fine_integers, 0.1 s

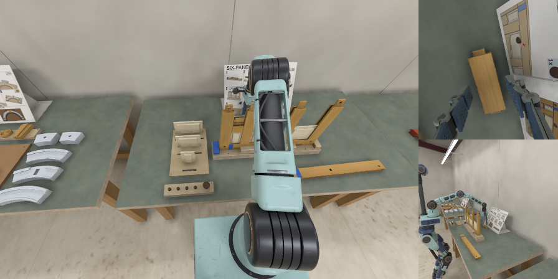R 671 -138 52, 0 0 -100, 100 2 0, 58. Base. Camera -6 129 728, 61 -5 -79, -8 -100 0
67127,-13785,5207,22014,22403,68,5793,0,0,0

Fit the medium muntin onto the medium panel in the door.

67028,-13777,4007,22015,22398,73,5794,-8,-13,0
